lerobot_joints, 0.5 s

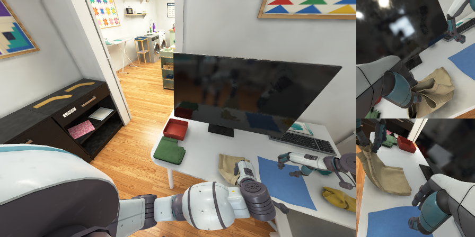R joints 41 63 -47 93 95 -55 -48, 614 -383 431, -1 0 -100, 50 87 0, 29, tips 21 33 153, 30 83 154, 6 83 154. L joints 20 4 -60 116 -33 -98 59, 469 -147 434, 23 3 -97, -96 -16 -23, 0, tips 21 -47 154, 30 -66 156, 5 -62 154. Torso joints 570. Base. Head 25 43. Camera 100 36 1080, 66 31 -68, 43 -90 0
{"right_j1.pos": 41.3, "right_j2.pos": 63.1, "right_j3.pos": -47.1, "right_j4.pos": 92.6, "right_j5.pos": 94.9, "right_j6.pos": -55.3, "right_j7.pos": -48.2, "right_grip.pos": 25, "right_thumb_x.pos": 20.9, "right_thumb_y.pos": 33.5, "right_thumb_z.pos": 153.0, "right_index_x.pos": 30.1, "right_index_y.pos": 83.5, "right_index_z.pos": 154.3, "right_middle_x.pos": 5.6, "right_middle_y.pos": 83.1, "right_middle_z.pos": 154.5, "left_j1.pos": 19.9, "left_j2.pos": 4.0, "left_j3.pos": -59.5, "left_j4.pos": 115.7, "left_j5.pos": -33.2, "left_j6.pos": -97.6, "left_j7.pos": 59.4, "left_grip.pos": 0, "left_thumb_x.pos": 21.4, "left_thumb_y.pos": -46.9, "left_thumb_z.pos": 153.9, "left_index_x.pos": 29.6, "left_index_y.pos": -65.9, "left_index_z.pos": 155.6, "left_middle_x.pos": 5.4, "left_middle_y.pos": -62.4, "left_middle_z.pos": 153.6, "t1.pos": 569.9, "forward.pos": 0.0, "left.pos": 0.0, "turn_left.pos": 0.0, "pan.pos": 25.3, "tilt.pos": 42.8}

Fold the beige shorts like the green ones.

{"right_j1.pos": 41.3, "right_j2.pos": 63.2, "right_j3.pos": -47.0, "right_j4.pos": 92.7, "right_j5.pos": 94.9, "right_j6.pos": -55.3, "right_j7.pos": -48.1, "right_grip.pos": 25, "right_thumb_x.pos": 21.1, "right_thumb_y.pos": 33.2, "right_thumb_z.pos": 153.0, "right_index_x.pos": 30.0, "right_index_y.pos": 83.6, "right_index_z.pos": 154.3, "right_middle_x.pos": 5.6, "right_middle_y.pos": 83.7, "right_middle_z.pos": 154.5, "left_j1.pos": 24.6, "left_j2.pos": -0.3, "left_j3.pos": -49.2, "left_j4.pos": 110.9, "left_j5.pos": -19.2, "left_j6.pos": -103.2, "left_j7.pos": 52.9, "left_grip.pos": 0, "left_thumb_x.pos": 25.6, "left_thumb_y.pos": -84.3, "left_thumb_z.pos": 137.0, "left_index_x.pos": 28.2, "left_index_y.pos": -40.2, "left_index_z.pos": 143.5, "left_middle_x.pos": 6.6, "left_middle_y.pos": -53.2, "left_middle_z.pos": 148.5, "t1.pos": 569.4, "forward.pos": -0.1, "left.pos": 0.1, "turn_left.pos": 0.0, "pan.pos": 25.3, "tilt.pos": 42.8}
